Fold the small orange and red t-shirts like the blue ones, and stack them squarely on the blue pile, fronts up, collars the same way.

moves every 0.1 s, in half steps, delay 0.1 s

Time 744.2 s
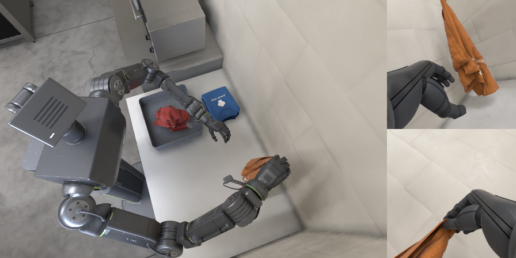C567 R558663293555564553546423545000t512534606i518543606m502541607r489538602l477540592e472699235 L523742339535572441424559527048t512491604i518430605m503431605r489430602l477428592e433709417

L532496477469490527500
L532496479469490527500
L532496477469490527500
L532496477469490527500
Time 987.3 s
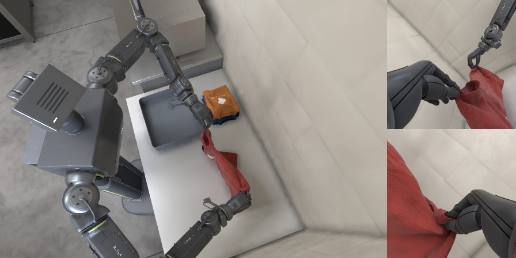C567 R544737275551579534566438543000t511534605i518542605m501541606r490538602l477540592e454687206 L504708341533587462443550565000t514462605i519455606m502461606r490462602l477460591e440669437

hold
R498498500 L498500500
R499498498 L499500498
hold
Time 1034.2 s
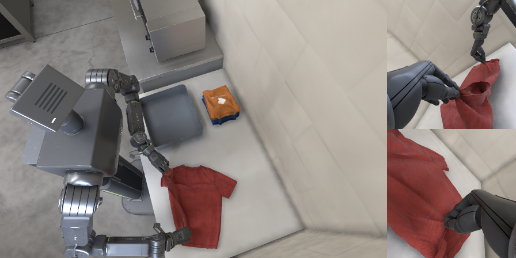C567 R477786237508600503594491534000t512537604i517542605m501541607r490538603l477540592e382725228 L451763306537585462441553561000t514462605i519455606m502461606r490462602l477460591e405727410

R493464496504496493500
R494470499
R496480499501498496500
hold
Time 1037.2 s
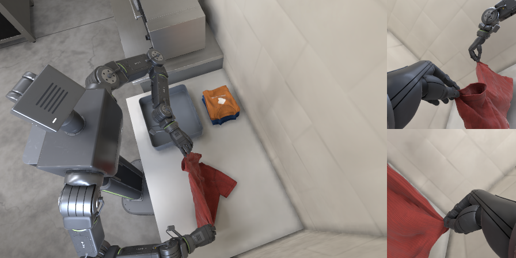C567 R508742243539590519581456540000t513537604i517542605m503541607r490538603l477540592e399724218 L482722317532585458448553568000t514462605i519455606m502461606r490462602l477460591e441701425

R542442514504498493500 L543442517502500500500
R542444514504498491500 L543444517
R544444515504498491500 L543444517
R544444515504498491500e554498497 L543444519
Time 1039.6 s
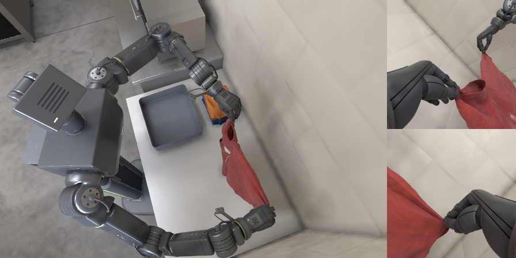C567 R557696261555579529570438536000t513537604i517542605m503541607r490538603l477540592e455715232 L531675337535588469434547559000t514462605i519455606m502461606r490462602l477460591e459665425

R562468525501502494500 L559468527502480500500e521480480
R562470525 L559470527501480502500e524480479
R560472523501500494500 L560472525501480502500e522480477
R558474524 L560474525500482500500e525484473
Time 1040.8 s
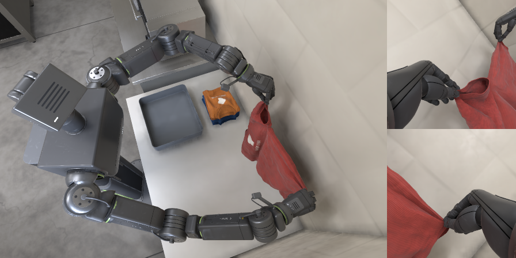C567 R585686271559575531566433534000t513537604i517542605m503541607r490538603l477540592e475697245 L558666348539590480420544540000t514462605i519455606m502461606r490462602l477460591e468658415

hold
hold
hold
hold
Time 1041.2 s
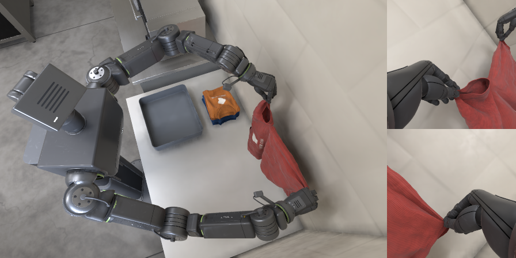C567 R586686272560574531566433534000t513537604i517542605m503541607r490538603l477540592e476696246 L559666349540590481419544539000t514462605i519455606m502461606r490462602l477460591e469658414

hold
R496498499 L496498499
R494496499
L495496497
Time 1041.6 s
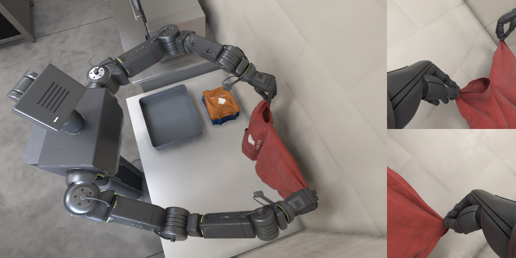C567 R586686272560574531566433534000t513537604i517542605m503541607r490538603l477540592e476696246 L559666349540590481419544539000t514462605i519455606m502461606r490462602l477460591e469658414

hold
R494498499
L496498499
hold
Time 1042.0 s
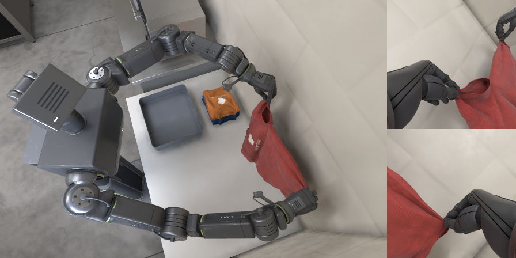C567 R585686272560574531566433534000t513537604i517542605m503541607r490538603l477540592e476696246 L559665348540590481419544539000t514462605i519455606m502461606r490462602l477460591e469658414

R496498499
hold
hold
hold
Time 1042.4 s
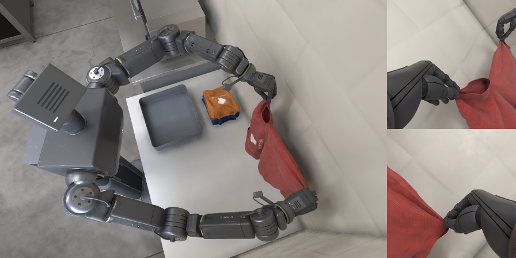C567 R585686272560574531566433534000t513537604i517542605m503541607r490538603l477540592e476696246 L559665348540590481419544539000t514462605i519455606m502461606r490462602l477460591e469658414

R500496502 L496500501
R501492504500498500500 L495500503
R506488508 L494502507
R508484510 L493502511
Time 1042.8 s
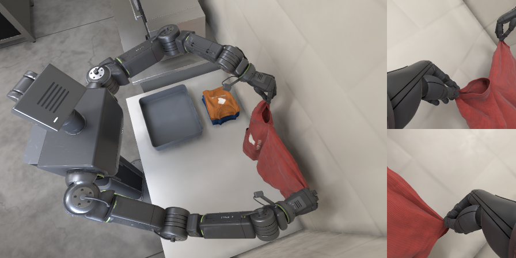C567 R586685272560574531566433534000t513537604i517542605m503541607r490538603l477540592e476696246 L559666349540590481419544539000t514462605i519455606m502461606r490462602l477460591e469658414

R510482511500498498500 L493504513
R511482513500498498500 L493504513
R512480511 L493504513
R512482511500498498500 L491502510
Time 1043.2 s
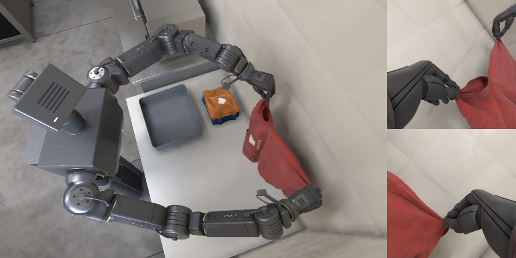C567 R588683274560574532565432534000t513537604i517542605m503541607r490538603l477540592e478693248 L558666350540590481419544539000t514462605i519455606m502461606r490462602l477460591e468659415

R512480511500498498500 L491502510
R512482511 L491502510
R510482511500498498500 L493502511
R506486508 L494502509
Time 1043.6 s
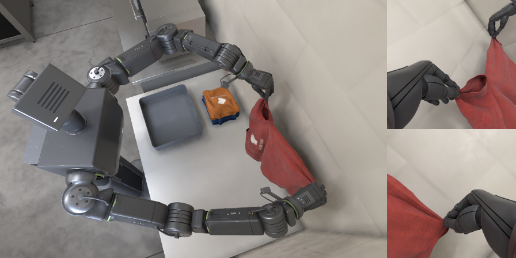C567 R591680276560573533564432535000t513537604i517542605m503541607r490538603l477540592e480689250 L558667352540590481419544539000t514462605i519455606m502461606r490462602l477460591e467659417

hold
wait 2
R496498499
hold
hold
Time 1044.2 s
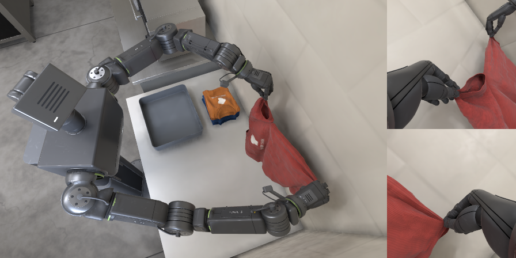C567 R592679276560573533564432535000t513537604i517542605m503541607r490538603l477540592e481686251 L557667353540590481419544539000t514462605i519455606m502461606r490462602l477460591e466660418

hold
hold
hold
hold
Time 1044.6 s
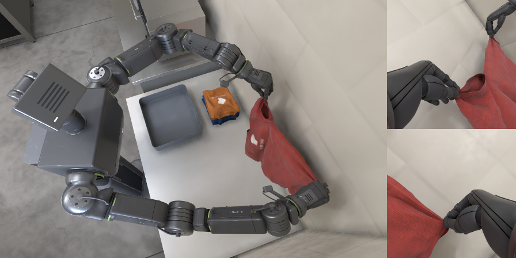C567 R592679276560573533564432535000t513537604i517542605m503541607r490538603l477540592e481686251 L557667353540590481419544539000t514462605i519455606m502461606r490462602l477460591e466660418

R496498499500498500500
hold
hold
R494498499500500500500
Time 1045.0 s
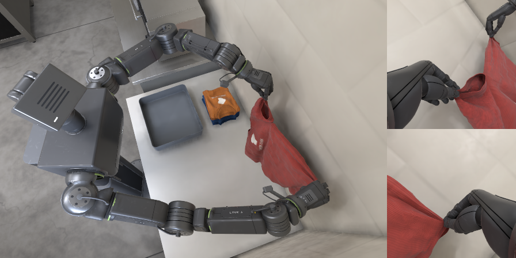C567 R592679276560573533564432536000t513537604i517542605m503541607r490538603l477540592e481686251 L557667353540590481419544539000t514462605i519455606m502461606r490462602l477460591e466660418

hold
hold
hold
hold
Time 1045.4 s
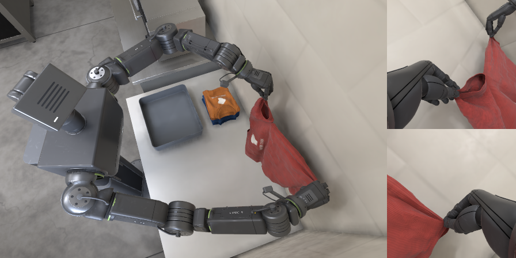C567 R592679276560573533564432536000t513537604i517542605m503541607r490538603l477540592e481686251 L557667353540590481419544539000t514462605i519455606m502461606r490462602l477460591e466660418

R496498501
hold
R497498505 L495498503
R494498515 L493498513
R495498530500498498500 L489498526499500498500
R493498546 L484500541499500496500
R490498559503498497500 L479500552498500493500
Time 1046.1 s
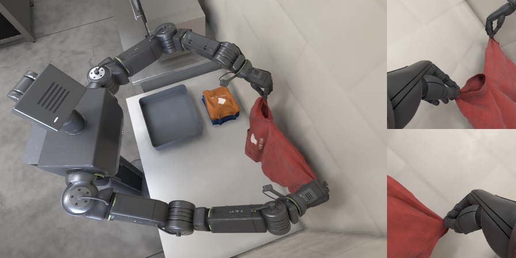C567 R592679278560573534564432536000t513537604i517542605m503541607r490538603l477540592e481686251 L557667354540590481419544539000t514462605i519455606m502461606r490462602l477460591e465660419

R488498567503498497500e501508521 L474500557498500493500e461504540
R485498568503496497500e501512529 L471500559496500493500
R484498566503496497500 L469498558496500493500
R480498565503496495500 L466500555496500491500
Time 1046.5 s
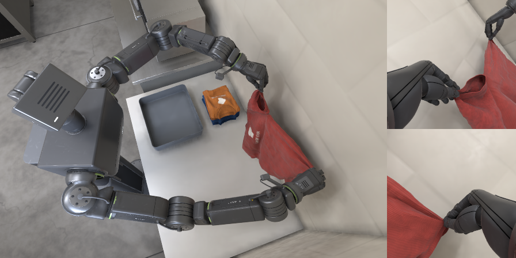C567 R591679288560572535562430536000t513537604i517542605m503541607r490538603l477540592e481688255 L554667363543588480421548538000t514462605i519455606m502461606r490462602l477460591e459661425

R478498563503496495500 L464500555496500491500
R477500560504494493500 L462500553495500488500
R476502554504492493500 L461502548493502486500
R472506538 L461508534493504486500
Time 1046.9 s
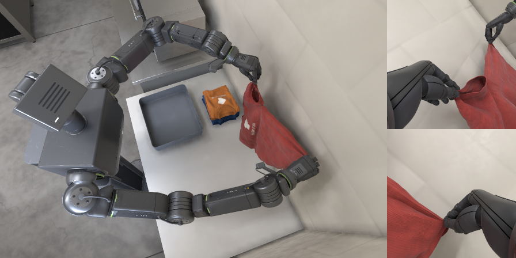C567 R588679298561570537560428536000t513537604i517542605m503541607r490538603l477540592e480692259 L549668372548585478423553537000t514462605i519455606m502461606r490462602l477460591e451663431

R468518513 L462518511496510493500
R462526487500498502500 L462526487500514500500
R461534468499500504500 L461532468501516502500
R458536461 L459536459503516505500
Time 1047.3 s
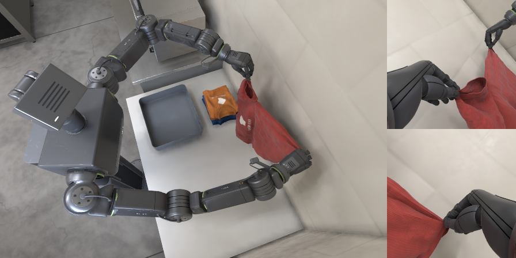C567 R584682302561568540557427537000t513537604i517542605m503541607r490538603l477540592e477699259 L543671375551582473428557539000t514462605i519455606m502461606r490462602l477460591e443665436

R458538461497502503500 L457536458503514505500
R456536460497500503500 L456538460503512505500
R456538462497500503500 L456538462501512504500
R456538460497500503500 L456538460501512504500
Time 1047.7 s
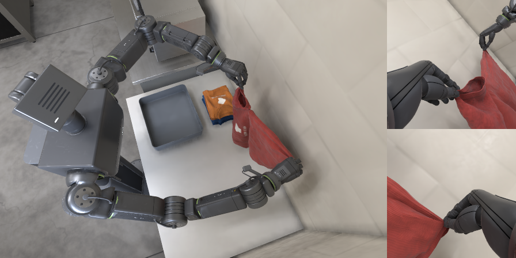C567 R578687297560570539559428538000t513537604i517542605m503541607r490538603l477540592e473704256 L538676370547583471430555545000t514462605i519455606m502461606r490462602l477460591e442666437

R456540462499500504500 L456540460501512502500
R456540460499502504500 L456540460503512503500
R458540463499502506500 L458540463503512503500e496506501
R458540463497502505500 L457540465501512502500e496504501
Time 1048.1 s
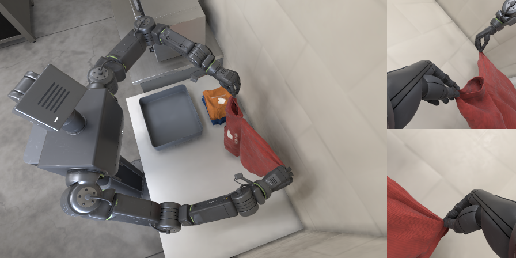C567 R572694291559571538560430538000t513537604i517542605m503541607r490538603l477540592e467711251 L531682364544584469432554549000t514462605i519455606m502461606r490462602l477460591e440668438

R457542465497500505500 L457540465501512502500
R457542467497500505500 L457542467501512502500
R457542467497500505500 L457542467501512502500
R459542467 L457544467501512502500
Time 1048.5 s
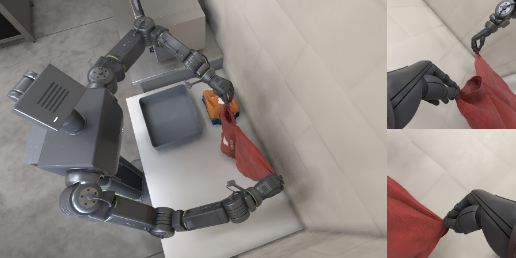C567 R565701285557574536563432539000t513537604i517542605m503541607r490538603l477540592e460717246 L524690358540585467435552555000t514462605i519455606m502461606r490462602l477460591e439669438

R457544467497500505500 L457544467501512502500
R457546467497500505500 L457546467501512502500
R456544469497500505500 L457546467502512500500
R456546469497502505500e458520471 L457544467500512500500
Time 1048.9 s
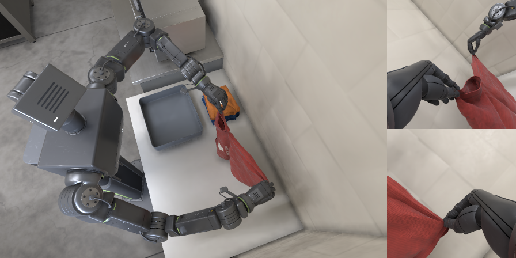C567 R558708280555576534565435540000t513537604i517542605m503541607r490538603l477540592e453721242 L518697353537586465438551559000t514462605i519455606m502461606r490462602l477460591e438671438

R458544469 L456544469500512502500
R458544469497502505500 L456544469501512502500
R458544469 L456544469501512502500
R458544471497500505500 L456544469502510500500
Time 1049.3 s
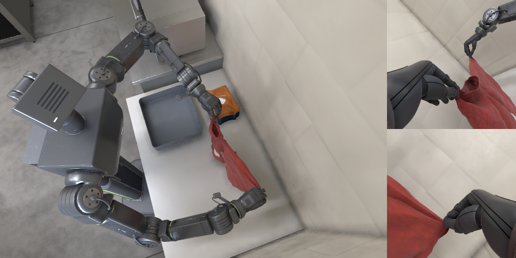C567 R553715276554577533566437540000t513537604i517542605m503541607r490538603l477540592e447724238 L512703349535586463441551562000t514462605i519455606m502461606r490462602l477460591e437674438

R458544471497500505500 L456544471500508500500
R458544471497500505500 L456544471
R456544471497500505500 L454546470498504500500
R454544470496500507500 L454546470498504500500
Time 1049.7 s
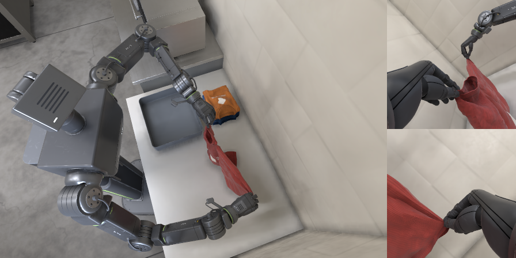C567 R546722271552579531568439541000t513537604i517542605m503541607r490538603l477540592e440726235 L506710344533586462443550565000t514462605i519455606m502461606r490462602l477460591e437678438

R454546470 L454544470498504500500
R456544471496502507500 L453544472
R457544473 L453544472499504498500
R457544475497500505500 L455544475
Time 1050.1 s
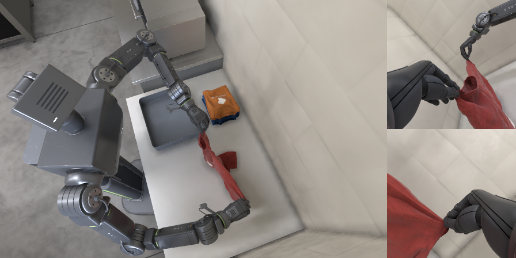C567 R539729267550582530570442542000t513537604i517542605m503541607r490538603l477540592e433728232 L499717340533586461445551566000t514462605i519455606m502461606r490462602l477460591e435684437

R455544475497500505500 L455544475499504498500
R455544475496500507500e456500477 L455544475
R454544476496502507500e456500479 L453546474498504500500
R454546476 L454546476
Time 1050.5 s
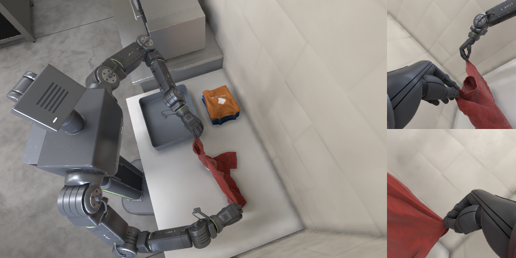C567 R533736263547584528572445543000t513537604i517542605m503541607r490538603l477540592e425729229 L493724336533585460447552567000t514462605i519455606m502461606r490462602l477460591e432691435

R454546476497500505500 L454546476498504500500
R458542477497500505500 L456542477
R465534481497500505500 L462534480500504500500
R474524488 L470524487
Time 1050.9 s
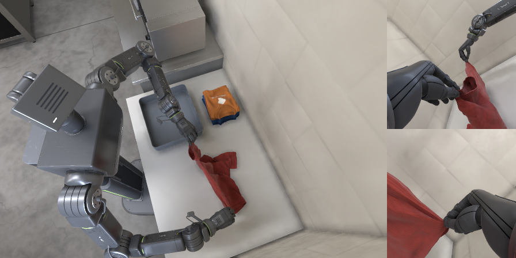C567 R526743259545585527574448543000t513537604i517542605m503541607r490538603l477540592e418729226 L486731332532585458448553567000t514462605i519455606m502461606r490462602l477460591e428698433

R483514492 L483514492
hold
L496502499
hold
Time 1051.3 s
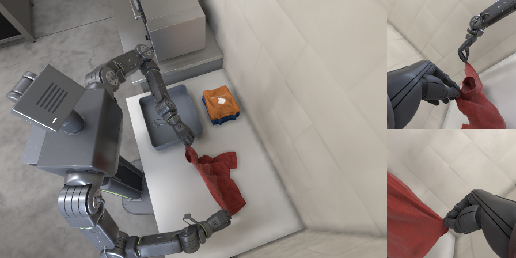C567 R523746257543586526575450544000t513537604i517542605m503541607r490538603l477540592e415729225 L482735330532585458449553568000t514462605i519455606m502461606r490462602l477460591e427700432

hold
hold
hold
hold
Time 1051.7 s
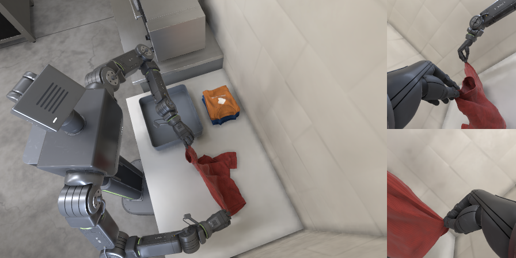C567 R523746257543586526575450544000t513537604i517542605m503541607r490538603l477540592e415729225 L482735330532585458449553568000t514462605i519455606m502461606r490462602l477460591e427701432

hold
hold
hold
hold
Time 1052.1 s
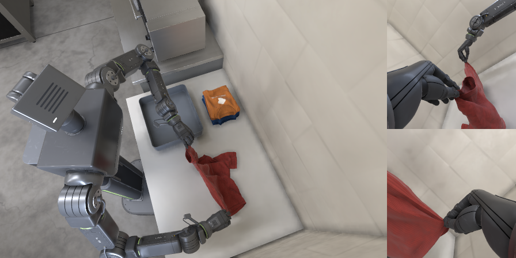C567 R523746257543586525575450544000t513537604i517542605m503541607r490538603l477540592e415729225 L482735330532585458449553568000t514462605i519455606m502461606r490462602l477460591e427701432

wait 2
R492504498500500502500 L492506498
R485512494 L485512494499498498500
R476520488497502503500 L474522488
R467528482497502503500 L465530483500496500500
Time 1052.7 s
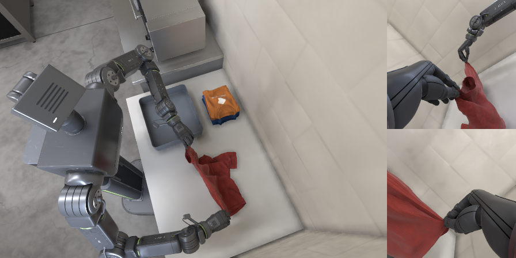C567 R521748257543587525575451544000t513537604i517542605m503541607r490538603l477540592e413729225 L481736330533585458449553567000t514462605i519455606m502461606r490462602l477460591e425702431

R462534480497502505500 L460536480500496500500
R460536480 L458538477e470538480
R460538480497500505500 L458540477500496500500e468536478
R462538478497500505500 L460540478e466536477
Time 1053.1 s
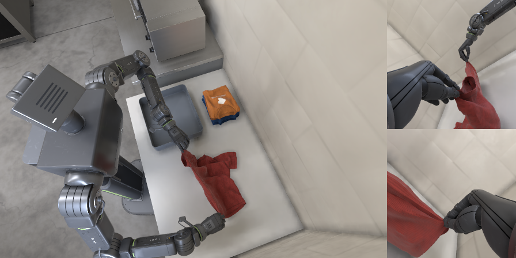C567 R516753253541588523577453544000t513537604i517542605m503541607r490538603l477540592e408728224 L475742326533585459447553566000t514462605i519455606m502461606r490462602l477460591e420709428

R462538478497500505500 L460538480500496500500e461536476
R460538478497500505500 L460538480500496500500e459536475
R460538478497502505500 L458538479500496500500
R460538480497502505500 L458538477500496500500
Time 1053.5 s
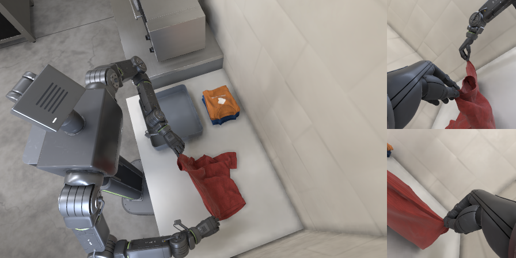C567 R511759250538590522578456545000t513537604i517542605m503541607r490538603l477540592e404727222 L470748323534585459446553565000t514462605i519455606m502461606r490462602l477460591e415713426

R460540480497502505500 L460538478500496500500
R462540480497500505500 L462538478500496500500
R462540480497500505500 L462538480502496500500
R462540480496502507500 L462538480502496500500
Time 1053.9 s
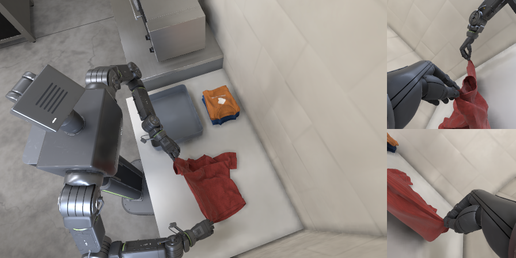C567 R505765247536591520579459545000t513537604i517542605m503541607r490538603l477540592e399726222 L464754320535585460445553564000t514462605i519455606m502461606r490462602l477460591e408718421

R462540480496502507500 L462538480501494502500
R462542480496502507500 L460538480501494502500
R463542483496502507500 L462538480501494502500
R463542483496502507500 L462536478501494502500
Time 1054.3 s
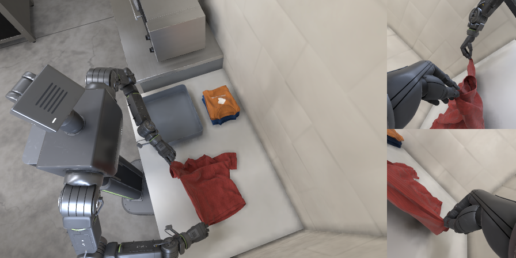C567 R499772244533593518581462545000t513537604i517542605m503541607r490538603l477540592e395725221 L458760317535585462442552563000t514462605i519455606m502461606r490462602l477460591e400722416

R463540483496502509500 L465534481503494503500
R464542481496500509500 L465532481
R464542481496500509500 L467532482503494503500
R465544481494502507500e487492495 L469530482
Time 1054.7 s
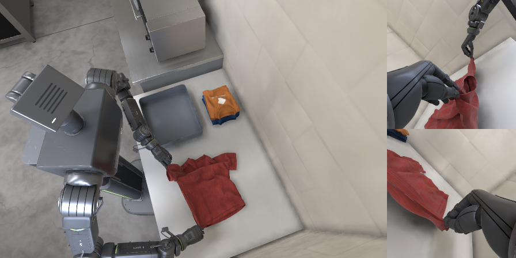C567 R493778241529594516583467545000t513537604i517542605m503541607r490538603l477540592e392724221 L453765314535586464440550562000t514462605i519455606m502461606r490462602l477460591e393725411

R465544483496502507500e486492497 L473526483503494503500
R465544483494502507500 L475524484
R465544483496502507500 L477522486503496503500
R467542484496502509500 L479520487503496503500
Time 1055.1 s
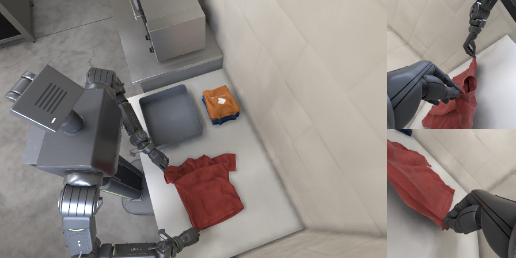C567 R487786238525596513585472545000t513537604i517542605m503541607r490538603l477540592e389723221 L449770311535587467437549561000t514462605i519455606m502461606r490462602l477460591e386726405

R471538485496502507500 L482516489
R478530488497502505500 L485512492501496502500
hold
hold
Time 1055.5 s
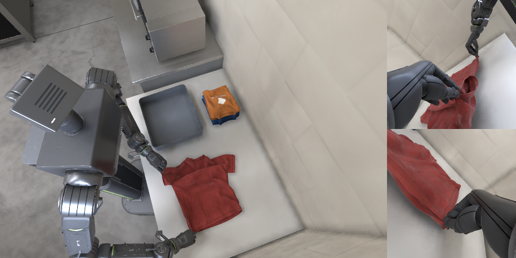C567 R483791235522597512586475544000t513537604i517542605m503541607r490538603l477540592e389723221 L446772309535588468436547560000t514462605i519455606m502461606r490462602l477460591e383727402

hold
L500500500
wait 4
R500500502 L500500502
R501500502 L501500504
hold
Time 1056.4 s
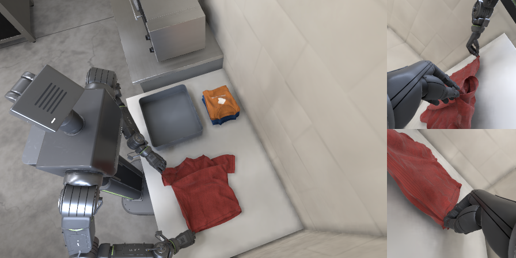C567 R483792235522597511586476544000t513537604i517542605m503541607r490538603l477540592e388723222 L446773309535588468435547560000t514462605i519455606m502461606r490462602l477460591e382727401

hold
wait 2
R501498502 L505496503
R503494503 L513492505
R507490504 L526484511501498502500
